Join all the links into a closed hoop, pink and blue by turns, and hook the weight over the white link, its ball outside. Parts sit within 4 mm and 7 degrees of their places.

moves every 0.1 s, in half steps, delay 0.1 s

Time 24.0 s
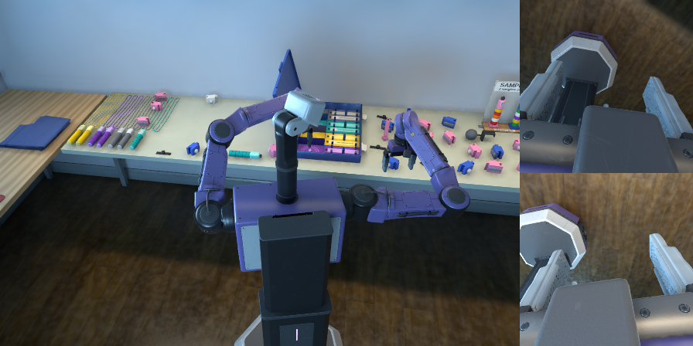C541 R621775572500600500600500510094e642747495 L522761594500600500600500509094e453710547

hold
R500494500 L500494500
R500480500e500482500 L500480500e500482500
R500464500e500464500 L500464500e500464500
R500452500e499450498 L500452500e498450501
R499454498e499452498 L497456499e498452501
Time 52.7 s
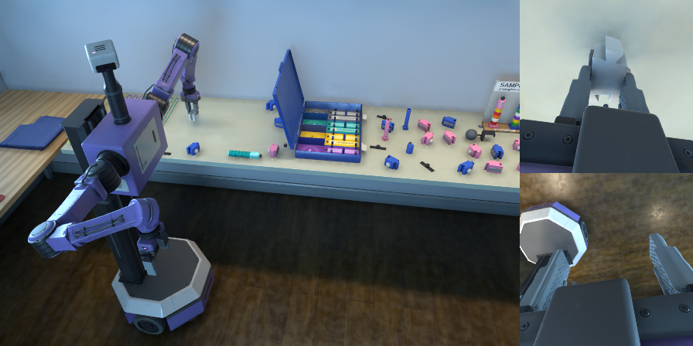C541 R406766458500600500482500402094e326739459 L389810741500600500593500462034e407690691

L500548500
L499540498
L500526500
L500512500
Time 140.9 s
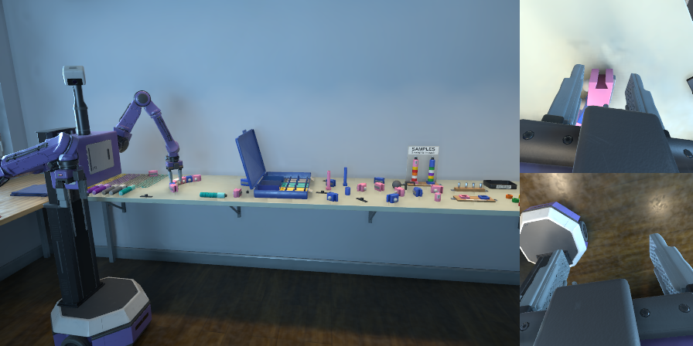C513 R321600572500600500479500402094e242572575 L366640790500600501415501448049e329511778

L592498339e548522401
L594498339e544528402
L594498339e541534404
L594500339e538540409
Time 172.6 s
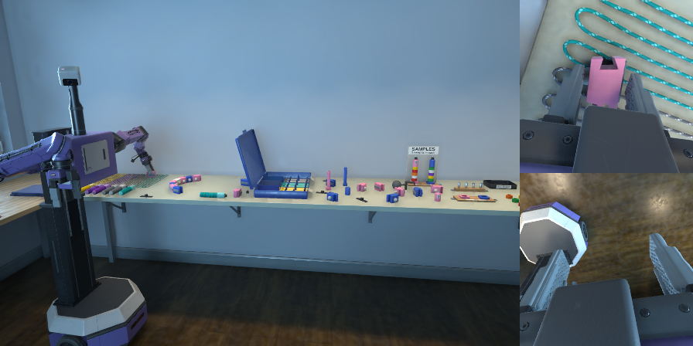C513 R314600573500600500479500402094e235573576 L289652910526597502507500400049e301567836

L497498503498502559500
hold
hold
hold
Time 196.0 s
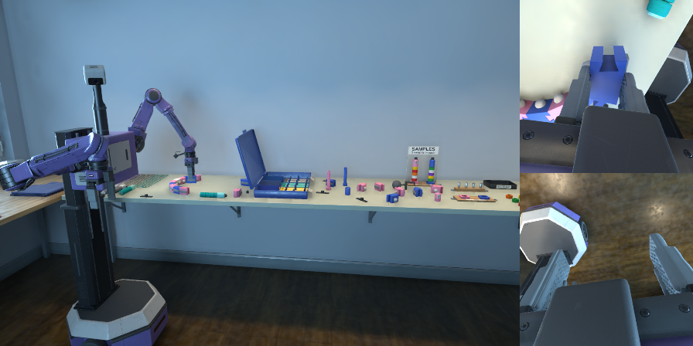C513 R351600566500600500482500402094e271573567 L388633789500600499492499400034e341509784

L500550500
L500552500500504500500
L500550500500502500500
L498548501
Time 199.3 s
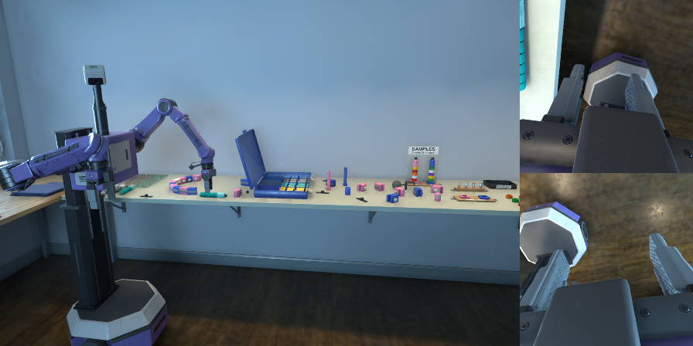C513 R351600566500600500482500402094e271573567 L423639733500600501490501400049e369522752

hold
hold
B501500499
B504500500
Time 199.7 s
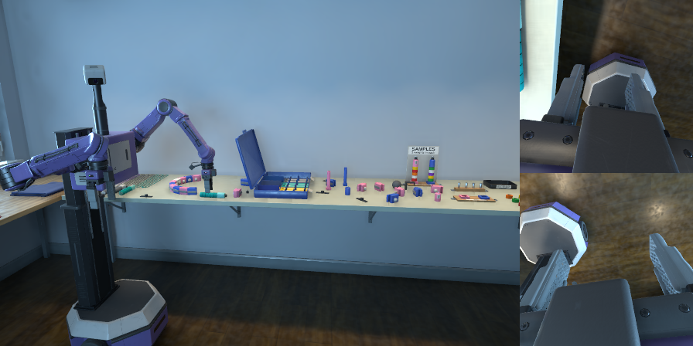C513 R351600566500600500481500402094e271573567 L423639733500600500490500400049e369522752

B509500500
B515500500
B520500500
B525500501
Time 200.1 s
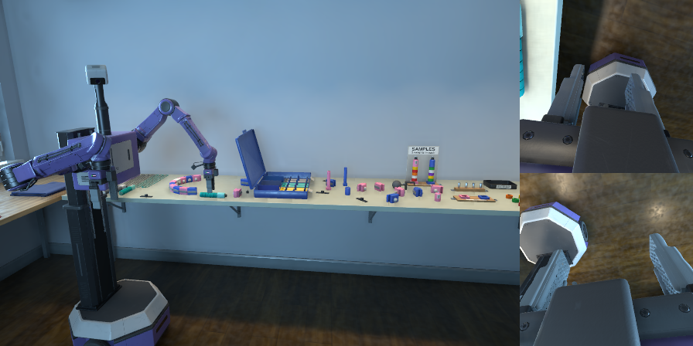C513 R356600565500600500481500402094e277573566 L428639732500600500490500400049e375522751

B530500501
B534500501
B538500500
B543500500
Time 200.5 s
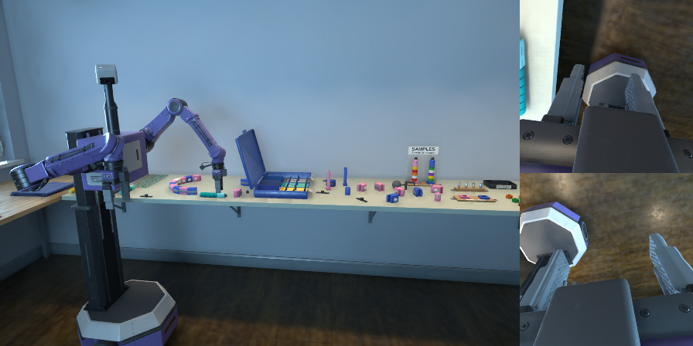C513 R370600562500600500482500402094e291573563 L442639729500600500490500400049e389522749

B547500500
B551500501
B555500501
B559500501
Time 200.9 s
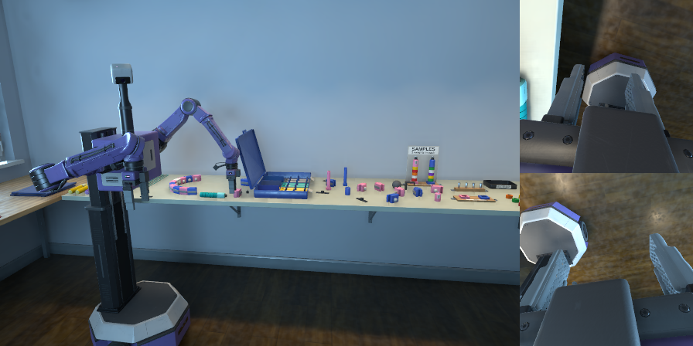C513 R391600558500600500482500402094e312573560 L463639726500600500490500400049e409522745

B562500501
B564500501
B567500501
B570500501
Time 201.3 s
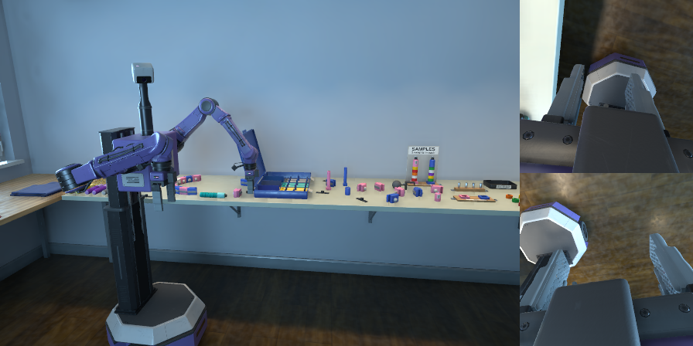C513 R418600554500600500482500402094e339573555 L489639721500600500491500400049e436522740

B572500501
B573500500
B575500500
B576500501
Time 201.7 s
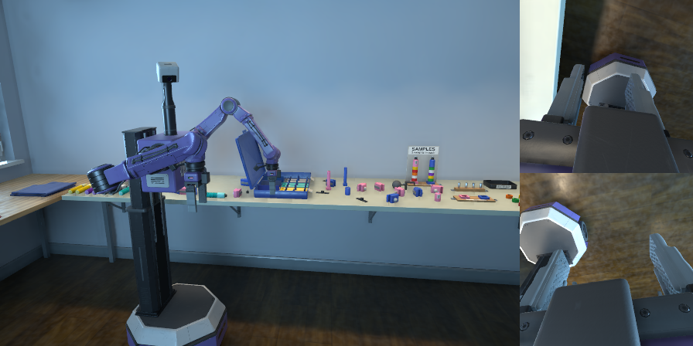C513 R449600548500600500482500402094e369573549 L520639716500600500491500400049e466522735

B577500501
B577500501
B578500501
B577500501
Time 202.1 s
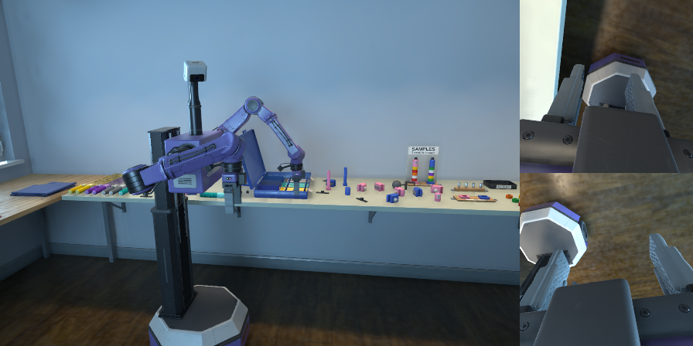C513 R481600542500600500482500402094e402573543 L552639710500600500491500400049e498522729

B576500501
B575500501
B575500501
B573500501
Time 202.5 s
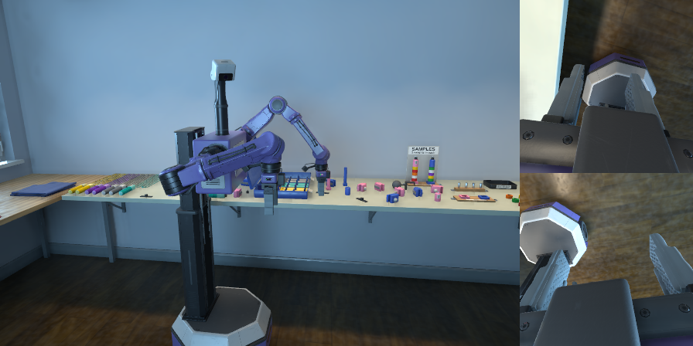C513 R513600537500600500483500402094e434573537 L583639705500600500491500400049e530522724

B571500501
B569500501
B566500500
B563500500
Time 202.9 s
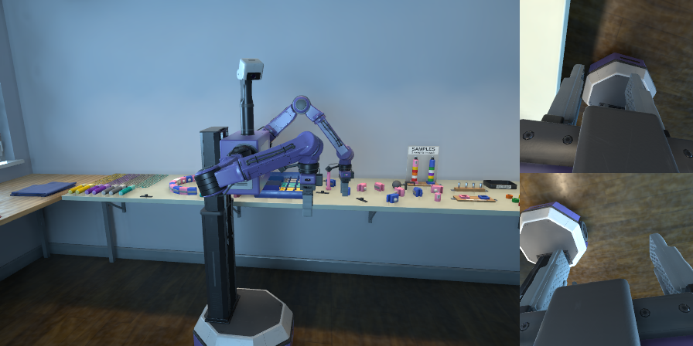C513 R542600532500600500483500402094e463573532 L612639700500600500491500400049e558522719

B560500501
B557500501
B553500501
B549500500
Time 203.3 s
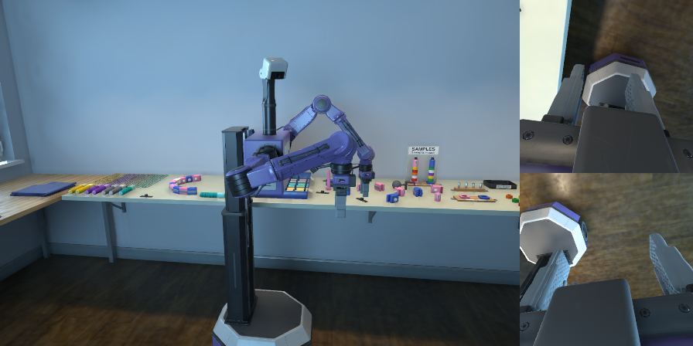C513 R567600528500600500483500401094e487573528 L636639696500600500492500400049e582522715

B545500500
L498498501 B541500500
B537500501
B532500501
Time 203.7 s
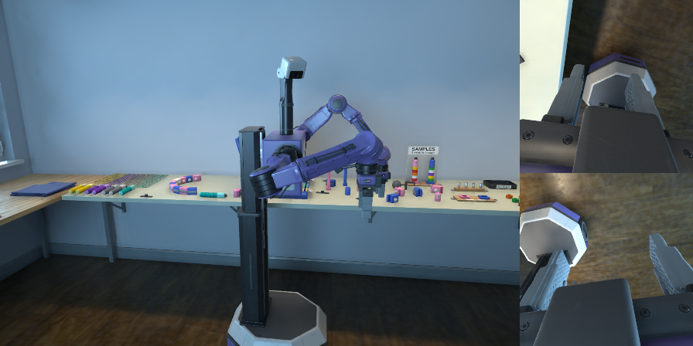C513 R584600525500600500483500401094e505573525 L653639693500600500492500400049e600522712

B528500500
B523500500
B518500500
B512500500
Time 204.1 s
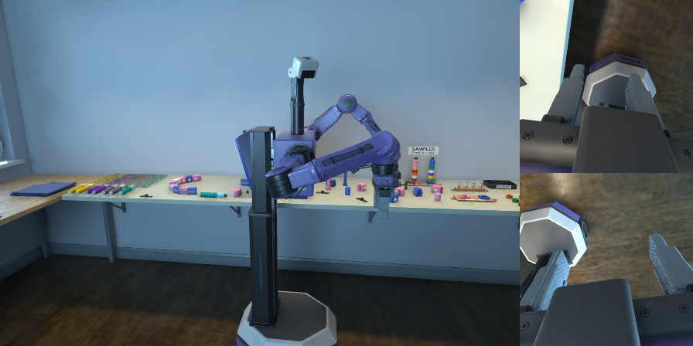C513 R594600523500600500483500401094e515573523 L664639692500600500492500400049e610522710

B507500500
hold
hold
L504500531500510500500
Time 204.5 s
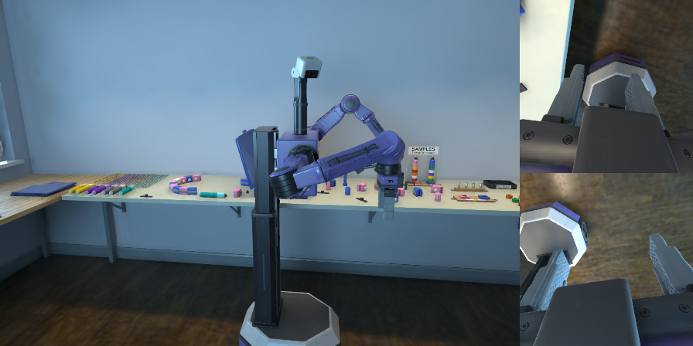C513 R596600523500600500483500401094e517573523 L665639692500600500492500400049e611522710

L511500565500524500500
L518500609500538500500
L524500639500550500500
L525500658500556500500
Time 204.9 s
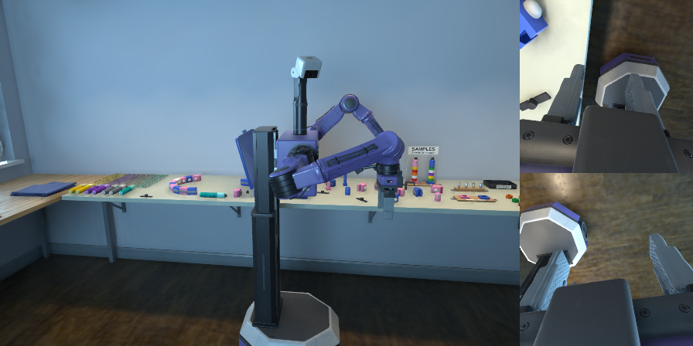C513 R596600523500600500483500401094e516573523 L668639705500600500474500403049e612523721

L526502664500560500500
L527502666502560499500
L527502668502560499500
L527502668502560499500
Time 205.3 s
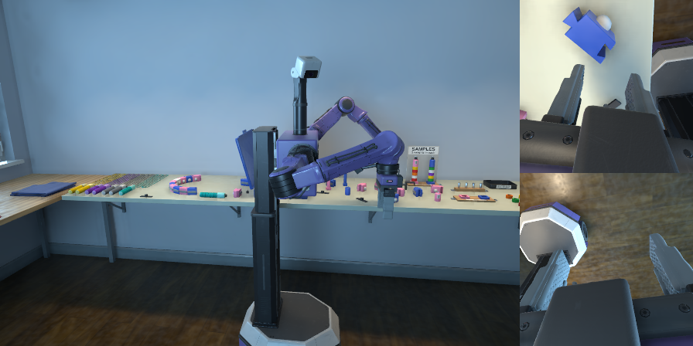C513 R596600523500600500483500401094e516573523 L672639732500600499443500418049e610528741

L525500669502560499500
L525502669502560499500e476566596
L525500669502560499500
L527500666503560501500
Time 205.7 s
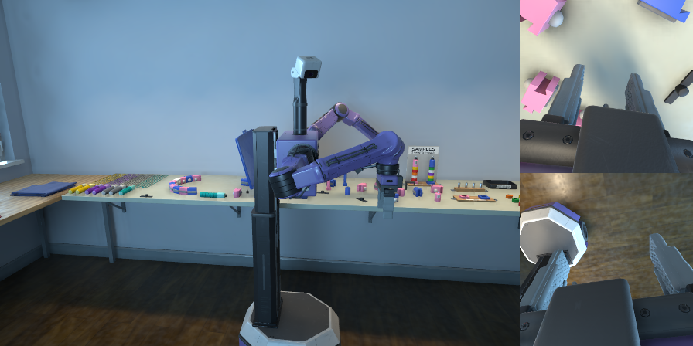C513 R596600523500600500483500401094e516573523 L676639760500600499419500442049e606539758

L526500660502558499500
L522500640502550499500
L517500612502540499500
L513498568502524499500
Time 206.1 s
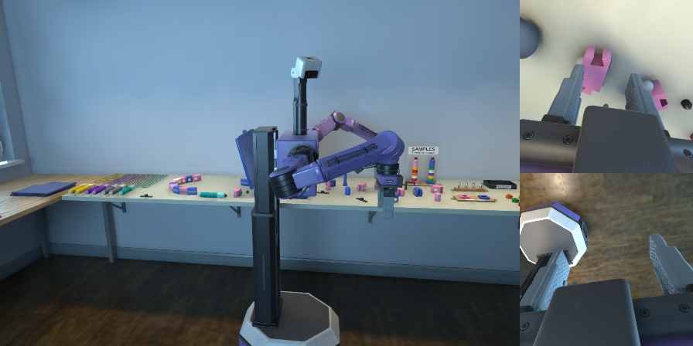C513 R596600523500600500483500401094e516573523 L680640784500600499405500469049e606550764

hold
hold
hold
hold
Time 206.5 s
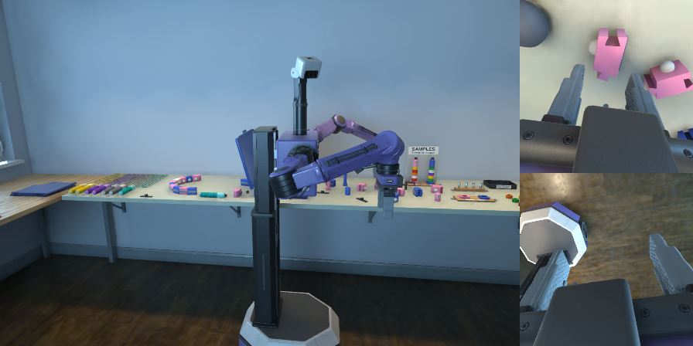C513 R596600523500600500483500401094e516573523 L681639788500600500404500474049e607553765

L500500500500500500500
L500514496
L502540488500502500500
L502562484
L501570487
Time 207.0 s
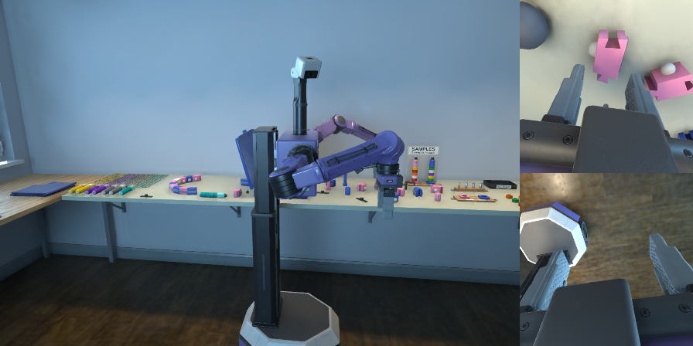C513 R596600523500600500483500401094e516573523 L681643787500600500403500474049e608555764

L501560491
hold
hold
L500502500
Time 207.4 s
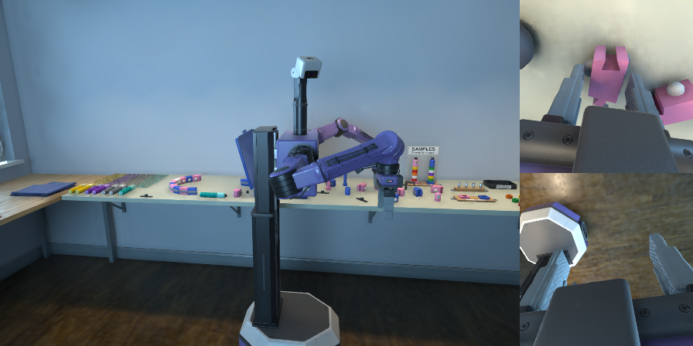C513 R596600523500600500483500401094e516573523 L681652786500600500403500474049e610558763

L500500500
hold
L500500500500500500460
L500500500500500500460
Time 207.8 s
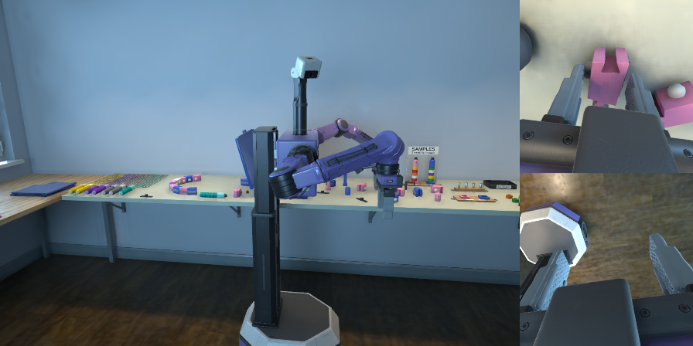C513 R596600523500600500483500401094e516573523 L681652786500600500403500474035e610558763

L500500500500500500465
hold
L500494500
L500468500
L500438494500498500500
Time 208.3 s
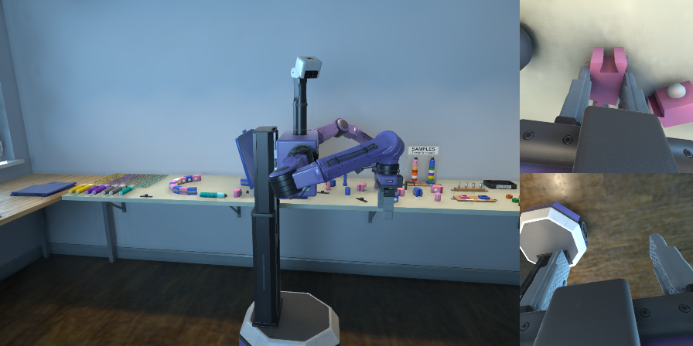C513 R596600523500600500483500401094e516573523 L681651786500600500403500474034e610558763

L494414468500492500500
L487410432500482500500e467424503
L481432389498472501500
L476458356498462501500
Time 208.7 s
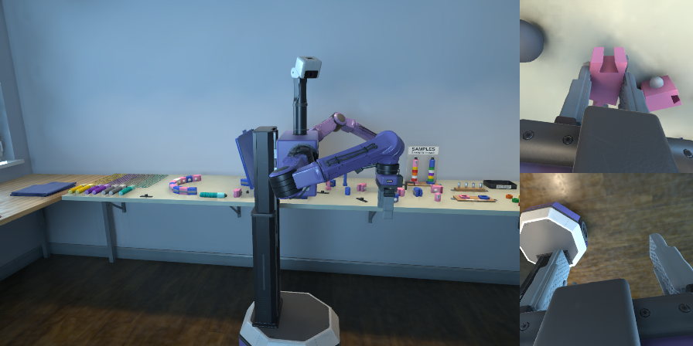C513 R596600523500600500483500401094e516573523 L680637777501600500406501467034e605546763

L471480337499458503500
L469490329499456503500
L467494328499454503500
L467494328498454501500
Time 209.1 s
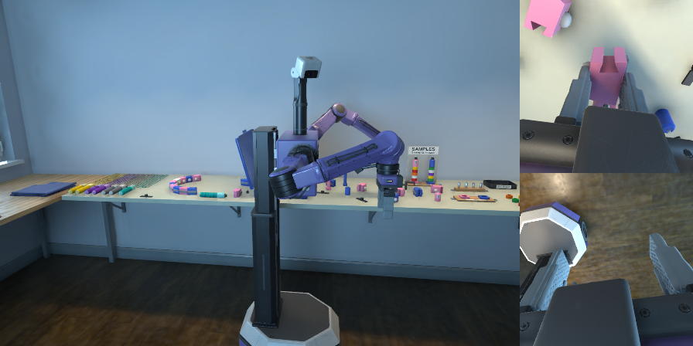C513 R596600523500600500483500401094e516573523 L676635750500600500416500445034e605533754

L467494328498454501500e516444407
L469494327498454501500e516452401
L469494327500456500500e515458394
L471494333500458500500
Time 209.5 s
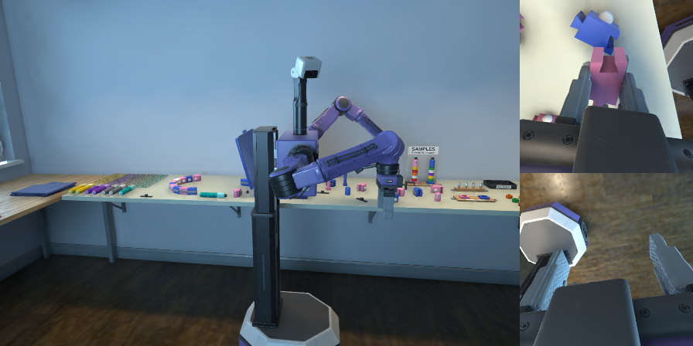C513 R596600523500600500483500401094e516573523 L671633722500600500434500425034e608525738

L474496355498462501500
L477498384498470501500
L485500426498480501500
hold
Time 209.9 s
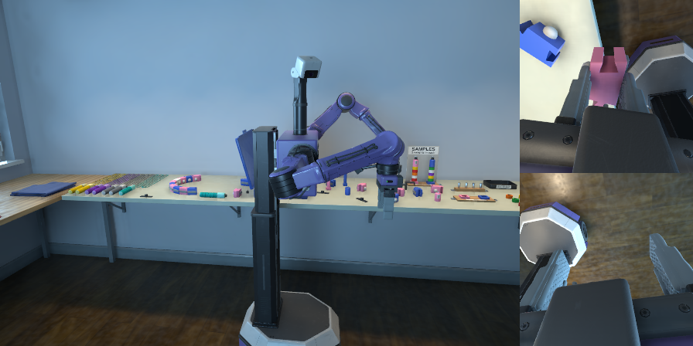C513 R596600523500600500483500401094e516572523 L667633702500600500449501414034e609521723

L497500488
hold
hold
hold
hold
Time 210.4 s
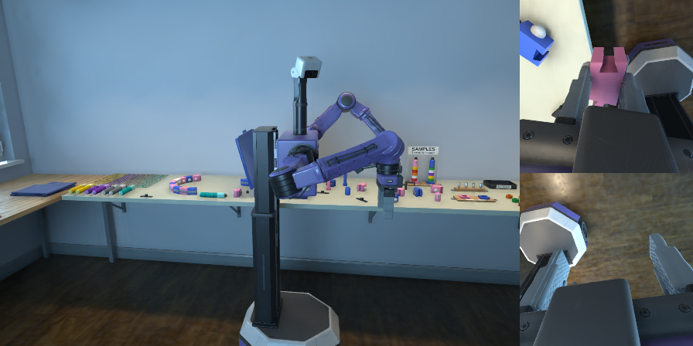C513 R596600523500600500483500401094e516572523 L667633700500600500450500413034e609521722

B496500500
B491500500
B485500500
B480500500
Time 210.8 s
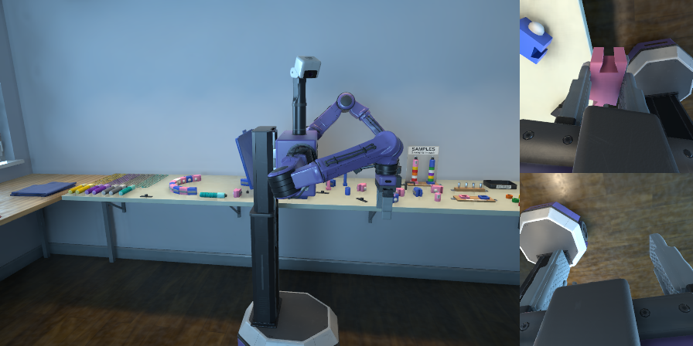C513 R593600524500600500483500401094e513572524 L664633701500600500450500414034e606521723

B474500500
B470500499
B465500499
B461500499
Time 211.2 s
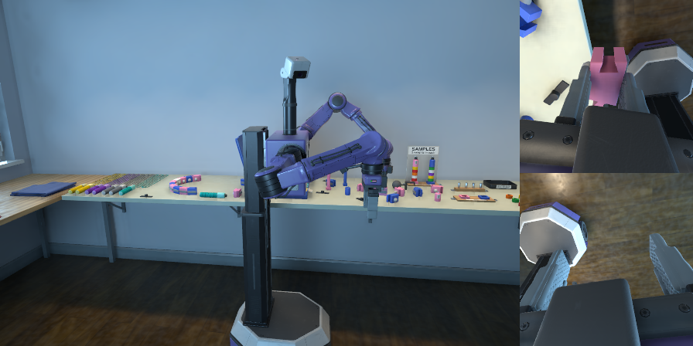C513 R581600526500600500483500401094e501572526 L651633703500600500450500414034e594521725

B456500499
B452500499
B448500499
B445500499
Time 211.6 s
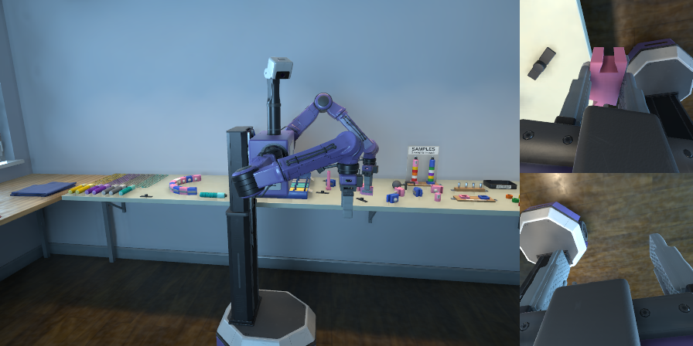C513 R561600529500600500483500401094e481572529 L632633706500600500449500414034e574521728

B441500499
B437500499
B434500499
B432500499
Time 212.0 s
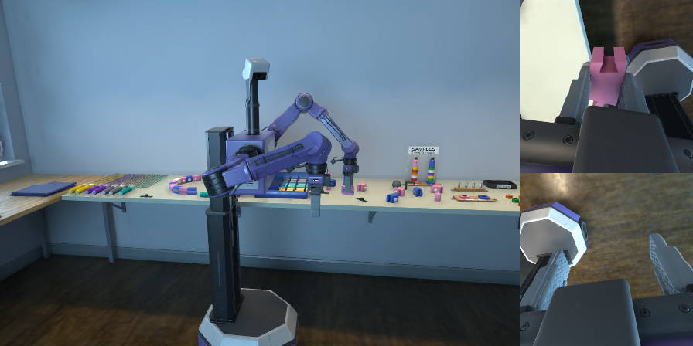C513 R534600533500600500483500402094e455572534 L606633710500600500449500414034e549521733

B430500499
B428500499
B426500499
B425500499
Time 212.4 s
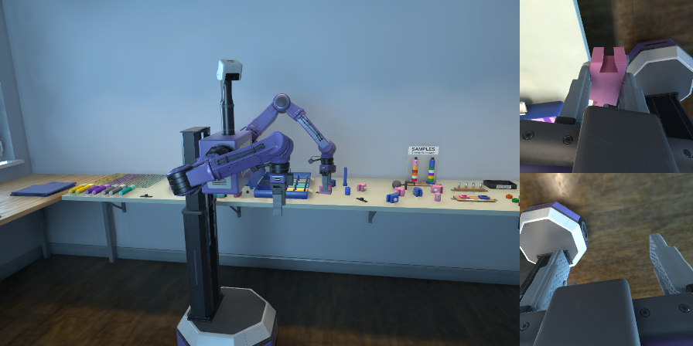C513 R504600538500600500482500402094e425572539 L577633715500600500449500414034e519521738

B424500498
B423500498
B422500498
B423500499
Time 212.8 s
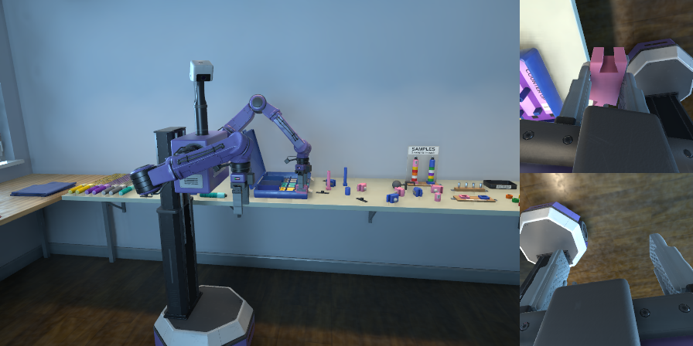C513 R472600544500600500482500402094e392572545 L545633720500600500449500414034e488521743

B423500499
B424500499
B425500499
B427500499
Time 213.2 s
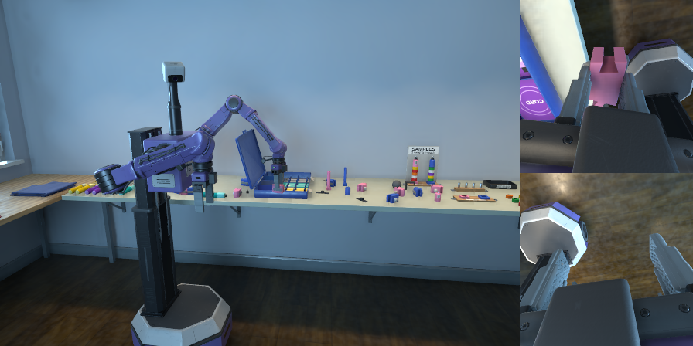C513 R439600550500600500482500402094e360573551 L513633726500600500448500414034e456521749

B428500499
B430500498
B433500498
B436500499
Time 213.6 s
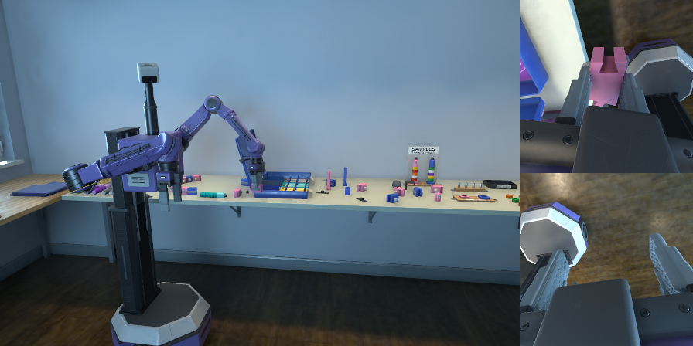C513 R410600555500600500481500402094e330573556 L484633731500600500448500415034e427521754

B439500499
B442500499
B446500499
B449500499
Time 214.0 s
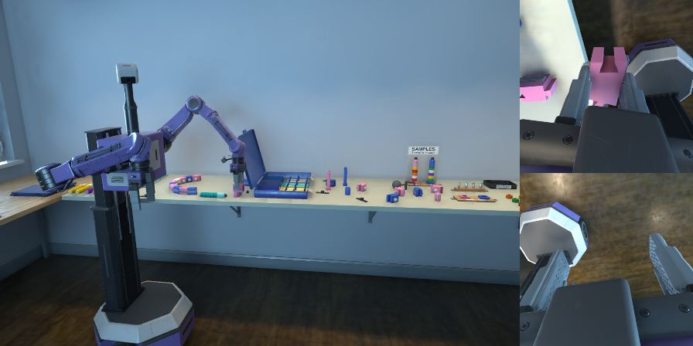C513 R385600559500600500481500402094e306573561 L460633735500600500448500415034e403521758

B453500499
B458500499
B463500500
B467500500
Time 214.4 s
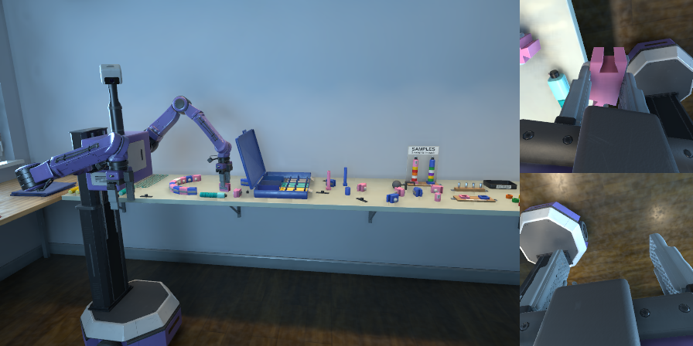C513 R367600563500600500481500402094e288573565 L442633738500600500448500415034e385521762

B472500500
B477500499
B482500499
B486500500
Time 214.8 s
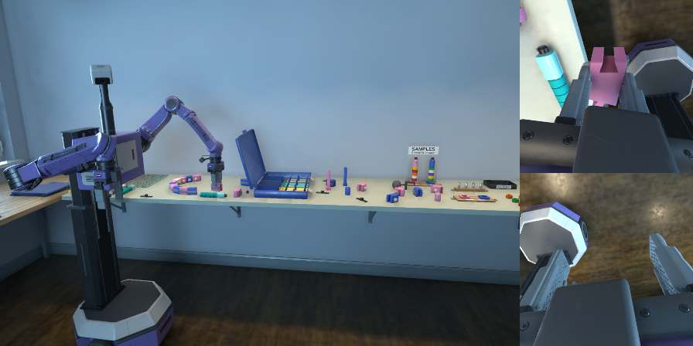C513 R356600565500600500481500402094e277573567 L432633740500600500448500415034e375521764

B492500500
hold
hold
L500502504500498500500
